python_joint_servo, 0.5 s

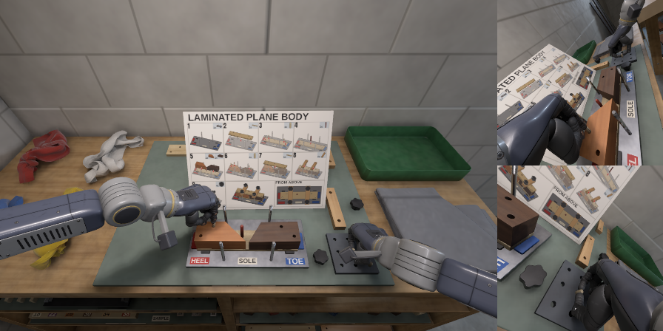R joints 85 76 -127 120 19 -47 71, 386 -281 26, 0 0 -100, 100 -4 0, 0, tips 18 35 106, 19 55 108, 7 44 65, -10 42 58, -21 41 53. L joints 60 82 -110 113 73 -28 5, 431 94 113, 8 -16 -98, -60 78 -18, 0, tips 21 -44 80, 17 -49 125, 6 -43 74, -10 -41 66, -22 -39 60. Torso joints 641. Base. Head 0 46. Camera 112 -1 644, 69 0 -72, 0 -100 0
right.servo_j([1.485, 1.331, -2.224, 2.088, 0.330, -0.819, 1.231])
right.gripper.move(0.000)
right.move_thumb(0.018, 0.035, 0.106)
right.move_index(0.019, 0.055, 0.108)
right.move_middle(0.007, 0.044, 0.065)
right.move_ring(-0.010, 0.042, 0.058)
right.move_little(-0.021, 0.041, 0.053)
left.servo_j([1.053, 1.434, -1.917, 1.971, 1.272, -0.486, 0.091])
left.gripper.move(0.000)
left.move_thumb(0.021, -0.044, 0.080)
left.move_index(0.017, -0.049, 0.125)
left.move_middle(0.006, -0.043, 0.074)
left.move_ring(-0.010, -0.041, 0.066)
left.move_little(-0.022, -0.039, 0.060)
torso.move(0.641)
base.move(0.000, 0.000, 0.000)
head.move(-0.001, 0.802)

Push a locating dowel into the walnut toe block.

right.servo_j([1.469, 1.403, -2.187, 2.132, 0.395, -0.831, 1.243])
right.move_thumb(0.018, 0.036, 0.105)
right.move_index(0.020, 0.052, 0.106)
right.move_middle(0.007, 0.045, 0.066)
right.move_ring(-0.010, 0.042, 0.059)
right.move_little(-0.021, 0.041, 0.054)
left.servo_j([1.049, 1.424, -1.934, 1.961, 1.261, -0.491, 0.090])
left.move_thumb(0.022, -0.045, 0.081)
left.move_index(0.017, -0.049, 0.124)
left.move_middle(0.006, -0.044, 0.074)
left.move_ring(-0.010, -0.041, 0.067)
